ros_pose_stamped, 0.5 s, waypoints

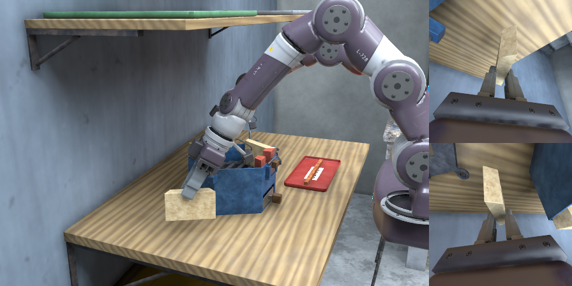R 683 -100 113, 51 31 -80, -52 85 0, 22. L 535 284 120, 43 26 -86, -52 85 -1, 22. Base. Camera 76 1086 513, 42 -86 -29, -90 -44 -1
right_pose: {position: {x: 0.6828, y: -0.1005, z: 0.1125}, orientation: {x: -0.255, y: 0.914, z: 0.087, w: 0.304}}
right_gripper: {position: 0.0220}
left_pose: {position: {x: 0.5350, y: 0.2836, z: 0.1201}, orientation: {x: -0.263, y: 0.929, z: 0.068, w: 0.251}}
left_gripper: {position: 0.0221}
base: {forward: 0.0000, left: 0.0000, turn_left: 0.000}

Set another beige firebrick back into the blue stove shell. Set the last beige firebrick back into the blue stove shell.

right_pose: {position: {x: 0.6105, y: -0.0754, z: 0.2063}, orientation: {x: -0.255, y: 0.912, z: 0.086, w: 0.310}}
right_gripper: {position: 0.0000}
left_pose: {position: {x: 0.4694, y: 0.1636, z: 0.2022}, orientation: {x: -0.262, y: 0.929, z: 0.068, w: 0.252}}
left_gripper: {position: 0.0000}
